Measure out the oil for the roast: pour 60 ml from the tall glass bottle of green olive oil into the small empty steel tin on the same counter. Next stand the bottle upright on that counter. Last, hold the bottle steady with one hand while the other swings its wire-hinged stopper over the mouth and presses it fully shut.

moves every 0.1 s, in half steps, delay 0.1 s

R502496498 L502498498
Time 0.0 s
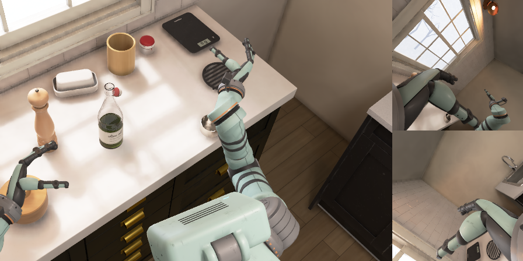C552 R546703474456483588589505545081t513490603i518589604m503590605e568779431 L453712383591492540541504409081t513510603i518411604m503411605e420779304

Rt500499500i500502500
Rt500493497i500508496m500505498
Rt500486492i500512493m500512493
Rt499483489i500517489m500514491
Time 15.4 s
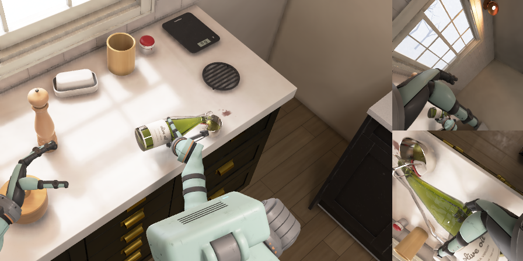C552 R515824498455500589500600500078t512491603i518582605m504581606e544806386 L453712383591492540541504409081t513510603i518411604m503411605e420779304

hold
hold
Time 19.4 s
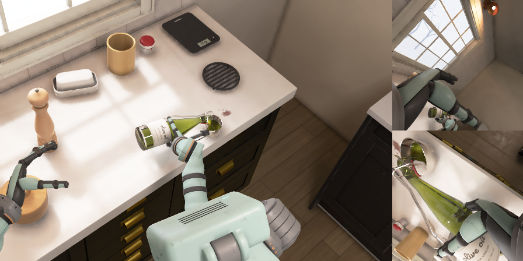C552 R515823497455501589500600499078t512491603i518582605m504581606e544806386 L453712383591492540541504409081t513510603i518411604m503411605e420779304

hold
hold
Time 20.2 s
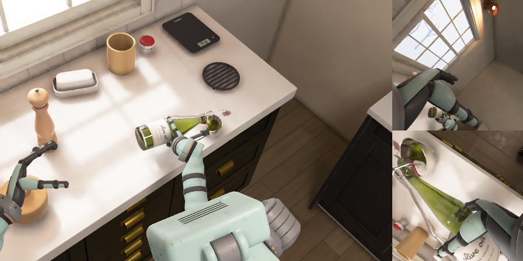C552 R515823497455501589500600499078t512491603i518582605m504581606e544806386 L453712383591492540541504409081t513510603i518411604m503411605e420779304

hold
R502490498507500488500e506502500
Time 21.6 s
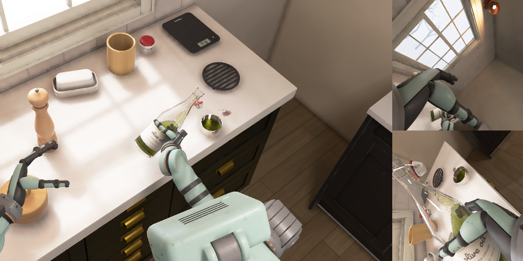C552 R509810489448499585558573536078t510491603i518582605m504581606e565810390 L453714384591494541542503409081t513510603i518411604m503411605e420780304

R429490442523492473500e499490526 L497562554488486505500
R431492442523492473500e489488525 L497566560486484505500
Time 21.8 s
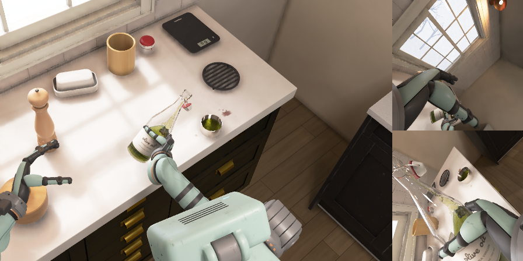C552 R502810483445498584564563543078t510491603i518582605m504581606e566809392 L453720390589496545545500411081t513510603i518411604m503411605e421781304

R431492444521492473500e477488521 L497568562484484505500
R431492444521494473500e467488522 L499570562484484505500
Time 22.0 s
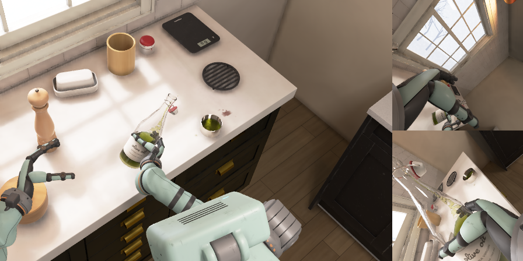C552 R494809477443497582569551550078t510491603i518582605m504581606e565808394 L452728397586500550550496414081t513510603i518411604m503411605e423783305

R431490442523494473500e459488514 L499570564484484505500
R429490442523492473500e457484516 L497570564486484507500
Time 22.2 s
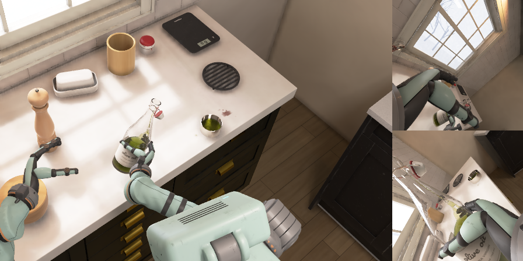C552 R486809471441496580573539556078t510491603i518582605m504581606e561807397 L452736405583504555555492417081t513510603i518411604m503410605e424784307

R429490444521492473500e455478524 L497570562486482507500
R437494447519494475500e453482513 L497570562484482505500
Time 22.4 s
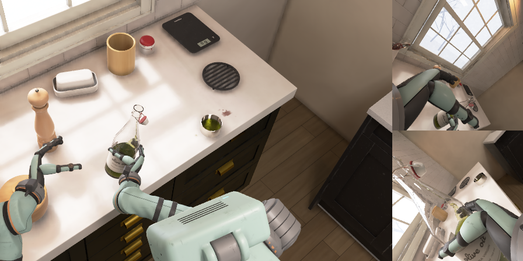C552 R478808464438496578575526561078t510491603i518582605m503581606e556805398 L451745412580509559560489421081t513510603i518411604m503410605e426785310

R445502453517494477500e454488494 L499568564484484505500
R460518466513494483500 L501568564484484505500
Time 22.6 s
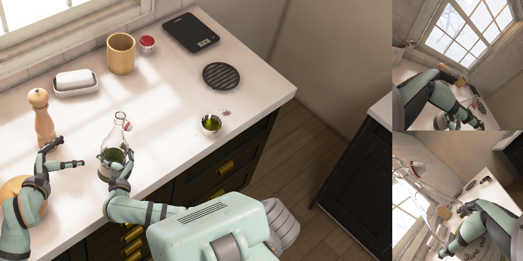C552 R470808458436496577576513564078t510491603i518582605m503581606e551803399 L451753420576514564565486426081t513510603i518411604m503410605e429786313

R477530479507496490500 L501570564486484505500
R491524488 L505572562488484505500
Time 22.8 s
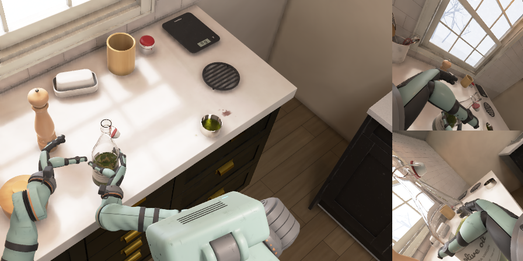C552 R465811455434496575575505566078t511491603i518582605m503580606e547802398 L450761427572519567570482430081t513510603i518411604m503410605e432787317

R500514494 L511572559488486505500e542512542
R504508498 L519570551492492502500e536506534
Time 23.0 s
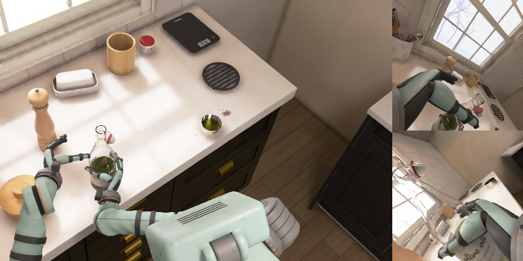C552 R464814453434496575575502566078t511491603i518582605m503580606e545802397 L450770434568523570574481435081t513510603i518411604m503410605e435788321

R504504500 L524568543496494502500e523500527
R502502498 L524556533498496502500e515496521
